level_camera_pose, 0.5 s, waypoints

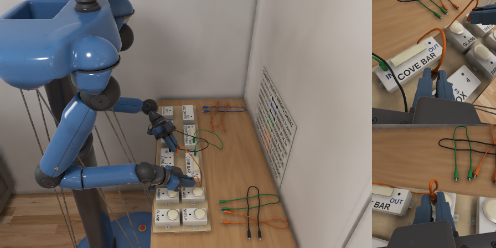R 25 945 874, 77 56 32, 37 2 -93, 10. L -44 933 1067, 54 62 -57, -71 -4 -70, 10. Base. Camera 1059, 0 60 80, 100 -1 0
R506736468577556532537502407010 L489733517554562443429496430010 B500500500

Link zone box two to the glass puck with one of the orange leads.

R502743468575558531539500408000 L481744516552564443426500432000
